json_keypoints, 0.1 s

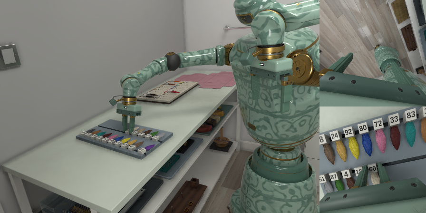R 701 -143 32, 19 16 -97, 64 -77 0, 29. L 337 333 250, -4 0 -100, 1 -100 0, 110. Base. Camera 769 889 490, -20 -92 -33, -96 25 -10
{"right": {"points": [678.1, -162.6, 148.3, 685.3, -124.6, 32.1, 716.9, -162.2, 32.2]}, "left": {"points": [340.9, 333.1, 370.4, 337.1, 268.4, 250.3, 335.9, 398.4, 250.6]}, "base": [0.0, 0.0, 0.000]}

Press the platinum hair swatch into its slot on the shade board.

{"right": {"points": [678.0, -162.6, 148.7, 685.4, -124.5, 32.5, 717.0, -162.1, 32.6]}, "left": {"points": [340.9, 333.3, 370.3, 337.2, 268.6, 250.2, 336.0, 398.6, 250.5]}}
